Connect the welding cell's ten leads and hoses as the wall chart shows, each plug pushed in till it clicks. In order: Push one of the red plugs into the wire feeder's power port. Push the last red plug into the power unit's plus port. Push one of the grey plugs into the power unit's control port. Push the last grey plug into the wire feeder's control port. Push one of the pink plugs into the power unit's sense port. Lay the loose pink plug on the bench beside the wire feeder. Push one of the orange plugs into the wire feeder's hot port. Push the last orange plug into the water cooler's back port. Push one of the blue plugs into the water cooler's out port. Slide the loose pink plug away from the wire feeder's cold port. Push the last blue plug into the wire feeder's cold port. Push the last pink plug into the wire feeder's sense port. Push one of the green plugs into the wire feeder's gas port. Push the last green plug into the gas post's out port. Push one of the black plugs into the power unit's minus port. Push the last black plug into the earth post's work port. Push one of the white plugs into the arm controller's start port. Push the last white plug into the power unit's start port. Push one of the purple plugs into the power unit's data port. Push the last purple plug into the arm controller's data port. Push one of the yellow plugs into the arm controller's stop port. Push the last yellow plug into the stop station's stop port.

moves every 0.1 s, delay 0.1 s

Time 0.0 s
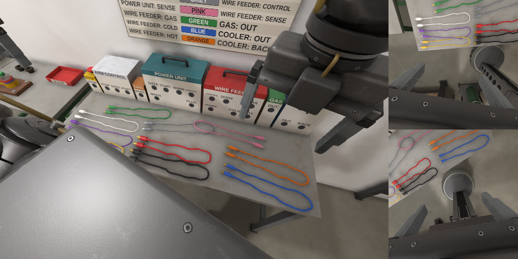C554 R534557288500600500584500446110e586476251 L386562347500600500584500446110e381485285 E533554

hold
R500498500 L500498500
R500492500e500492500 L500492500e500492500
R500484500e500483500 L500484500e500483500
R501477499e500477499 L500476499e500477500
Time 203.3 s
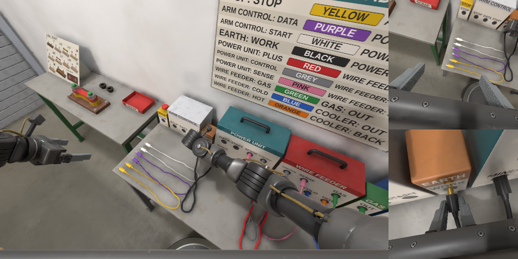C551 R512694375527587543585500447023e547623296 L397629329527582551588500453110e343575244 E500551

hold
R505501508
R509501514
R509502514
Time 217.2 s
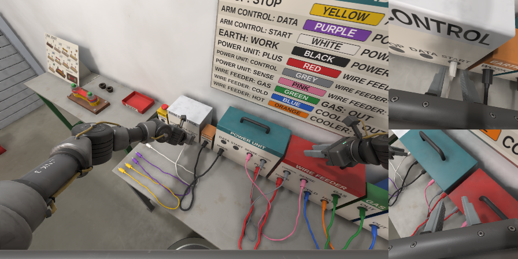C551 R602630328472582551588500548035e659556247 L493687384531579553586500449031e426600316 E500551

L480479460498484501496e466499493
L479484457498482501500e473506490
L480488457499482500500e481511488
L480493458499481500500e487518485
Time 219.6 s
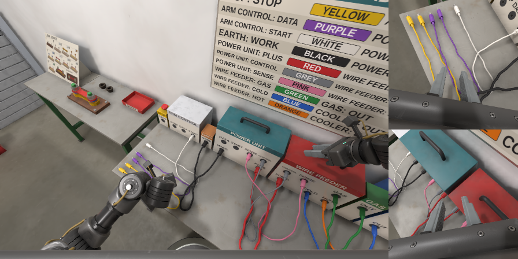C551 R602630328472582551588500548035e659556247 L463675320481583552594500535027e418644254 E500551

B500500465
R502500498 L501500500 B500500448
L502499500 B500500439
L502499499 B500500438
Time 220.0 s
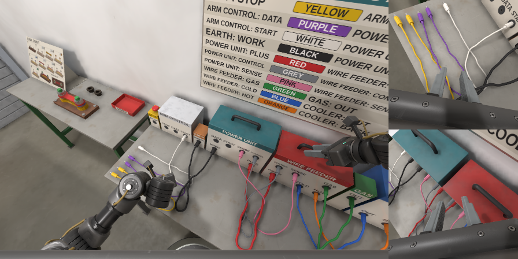C551 R602630328472582551588500548035e660556242 L464675320481583552594500535027e420644256 E500551

B500500445
B500500459
B500500479
hold
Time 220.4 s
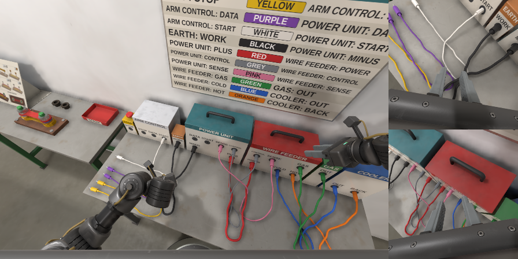C551 R602630328472581551588500548035e659556246 L464675320480583552594500535027e418644255 E500551

R498500502 L498500500
L498500500
hold
hold
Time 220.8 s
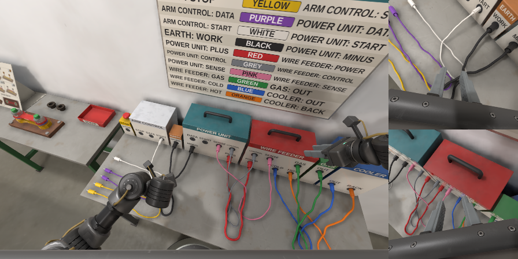C551 R602630328472582551588500548035e659556246 L464675320481583552594500535027e418644254 E500551

L492501507500497500500
L481503515500493500500
L469505522499489500500
L462507524499487499500
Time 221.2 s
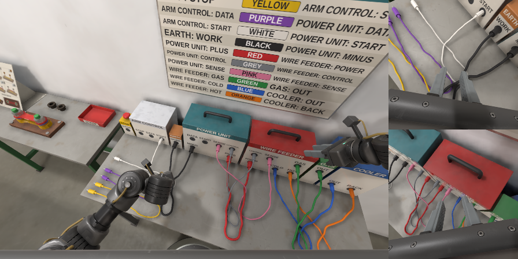C551 R602630328472582551588500548035e659556247 L458676324477583551591500541027e415643257 E500551

L457507525499484499500
L455506525499483499500
L455507525499482500500
L456507525499482499500
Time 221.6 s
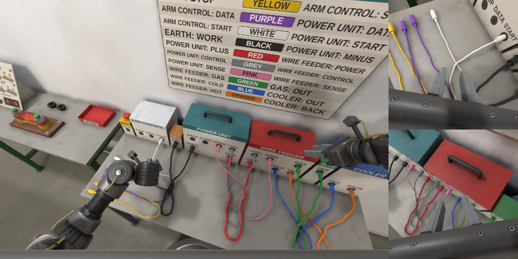C551 R602630328472582551588500548035e659556246 L443678333469584544581500558027e411641260 E500551

L456507526499482499500
L456508525499482499500
L457509524500482499500
L456509525500482499500
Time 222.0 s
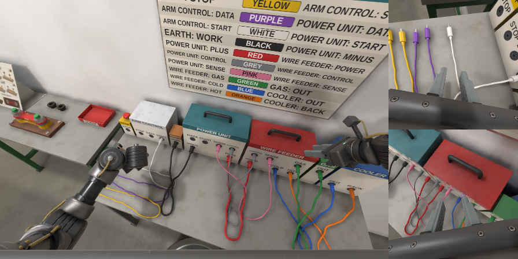C551 R602630328472582551588500548035e659556246 L425682344460585533563500577027e406637267 E500551

L457509525500483499500e488483527
L458510524500484499500e488481529
L464510521500487499500e489481525
L470510517500490499500
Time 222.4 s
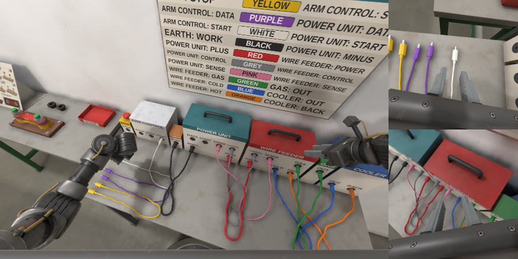C551 R602630328472582551588500548035e659556246 L405686355453586520540500592027e400628280 E500551

L478510512500492499500
L485510508500494500500
L492506504500497500500
hold
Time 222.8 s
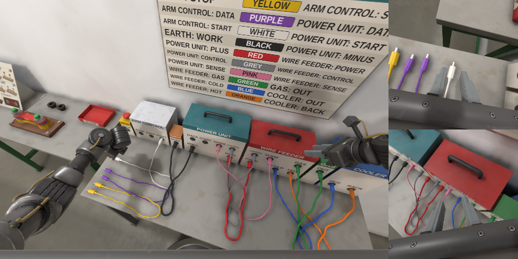C551 R602630328472582551588500548035e659556247 L396691360452586515529500596027e398624285 E500551

hold
hold
hold
hold
L501500500
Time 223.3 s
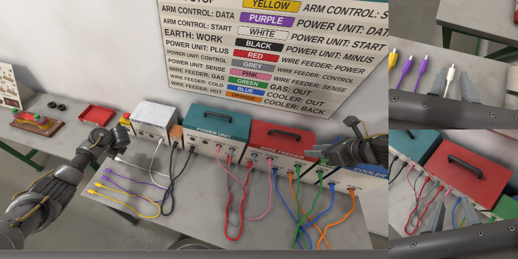C551 R602630328472582551588500548035e659556247 L396691360452587515529500596027e398624285 E500551

L502500501
hold
hold
hold
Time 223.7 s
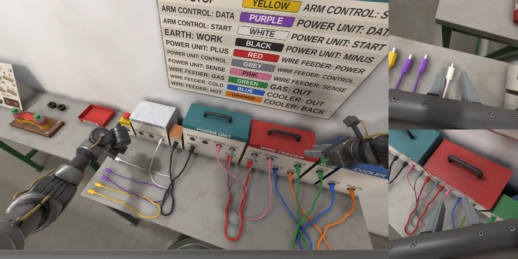C551 R602630328472582551588500548035e659556246 L396691360452587515529500596027e398624285 E500551

L499514499500503500500
L498527498500505500500
L497529498500504500500
L499521500
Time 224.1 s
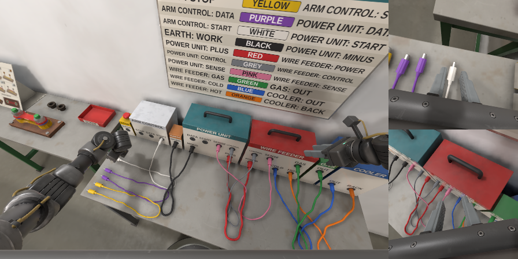C551 R602630328472582551588500548035e659556247 L396698360453587517534500594027e397623286 E500551

L500515501
L500511500
L500507499
L501504499
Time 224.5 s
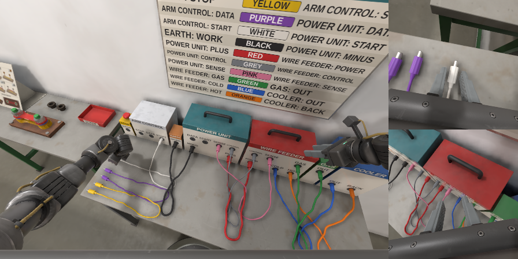C551 R602630328472582551588500548035e659556246 L396704360453587517534500594027e398623287 E500551

hold
L500501500
L500500500500500500473
hold
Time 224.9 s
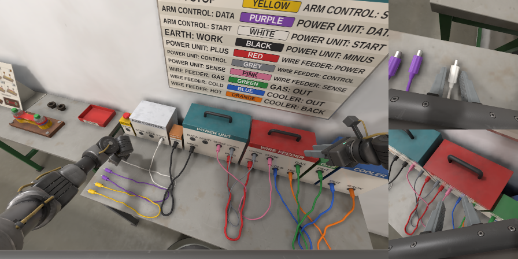C551 R602630328472582551588500548035e659556247 L396705360453587517534500594027e399623287 E500551

hold
hold
L500499500
L501493500
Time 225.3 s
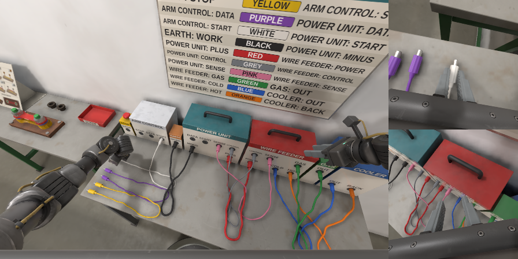C551 R602630328472582551588500548035e659556247 L396704360453587517534500594015e399623287 E500551

L503486499500501500500
L509480498500504500500
L516477498500507500500
L528474497500511500500e501505493
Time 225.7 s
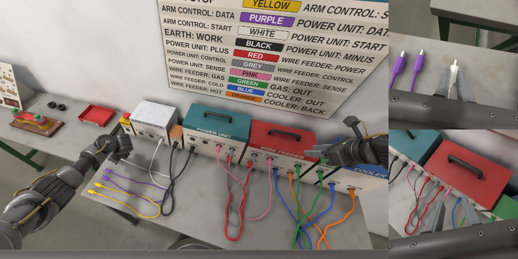C551 R602630328472582551588500548035e659556246 L400697359454587520539500592015e397624284 E500551

L539473495500516500500
L546475495500519501500
L549479495499520501500
L551482495499520500500
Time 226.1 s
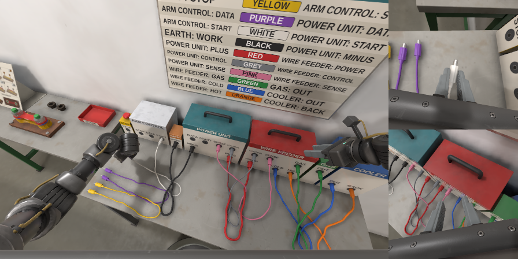C551 R602630328472582551588500548035e659556247 L415688357459586530558500581015e399627281 E500551

L550485495500520500500
L549487495500520500500
L548488496500520500500
L549490496500521500500e518503505
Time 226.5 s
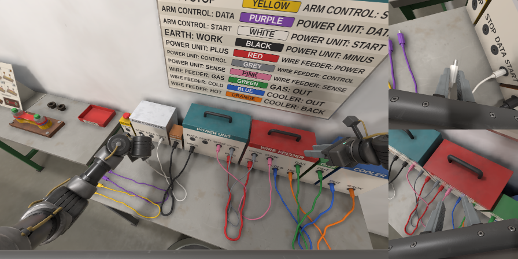C551 R602630328472582551588500548035e659556247 L438681355470586541581500559015e408632279 E500551

L549491496500521500500e518501508
L548491496499520500500e518501508
L549492496499520499500e518499508
L550493496500520499500
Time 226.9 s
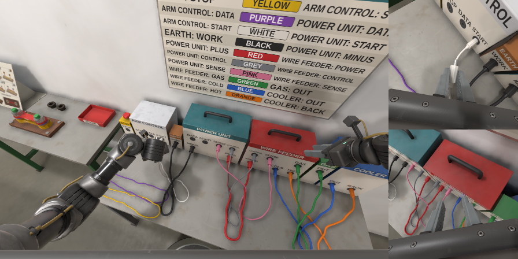C551 R602630328472582551588500548035e659556246 L455678354481586547593501536015e413632282 E500551

L550494496500520500500
L552494498500521500500
L553495498499521500500
L554495499499520499500e518486523
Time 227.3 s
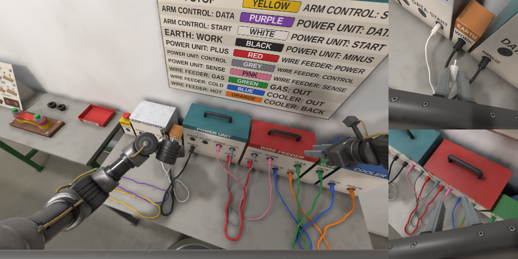C551 R602630328472582551588500548035e659556247 L477675353496586550600501507015e419630287 E500551

L555496499500520499500
L552498502500518499500
L546500504500516499500
L538500507500512499500
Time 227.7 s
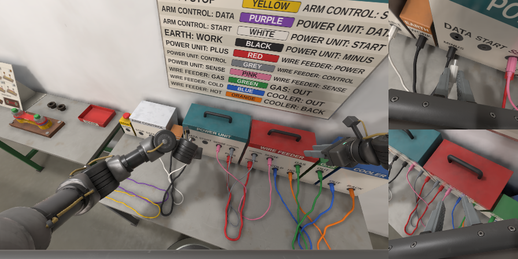C551 R602630328472582551588500548035e659556247 L499674353510587549598500480015e427624297 E500551

L528502508500508500500
L518503509
L511503509
L504502506
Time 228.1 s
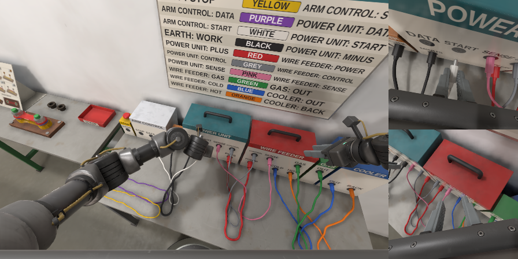C551 R602630328472582551588500548035e659556247 L509675357514587548596501471015e434619302 E500551

L501501502
hold
hold
hold
L501499503
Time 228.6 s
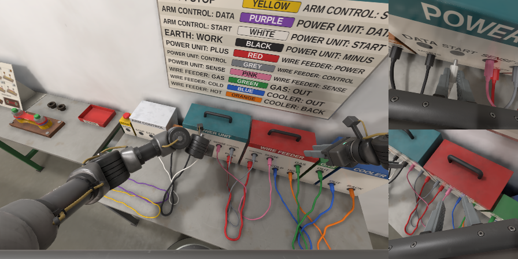C551 R602630328472582551588500548035e659556247 L510676358514586548596500471015e436618303 E500551

L501498505499501499500
L502498507
L501500507
L502500507
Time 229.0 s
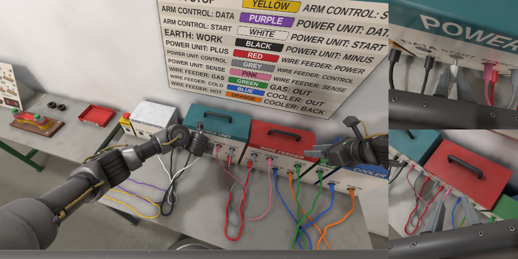C551 R602630328472582551588500548035e659556247 L511675360516587547595499470015e436617304 E500551

L502500507
L502500505e503495505
hold
hold
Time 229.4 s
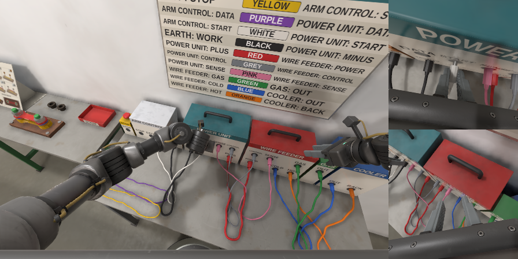C551 R602630328472582551588500548035e659556247 L511675362515587547595500470015e438615306 E500551

hold
L502499507
L504499512
L504499512
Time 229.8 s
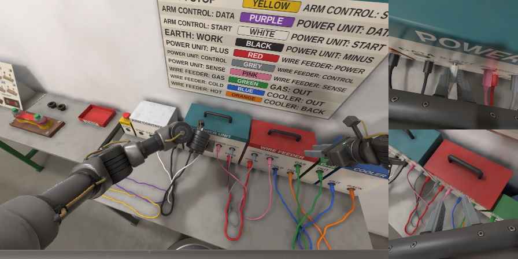C551 R602630328472582551588500548035e659556247 L512675364515587546595499470015e439614307 E500551

L503499510
hold
hold
L501499504
L500499501501499499516
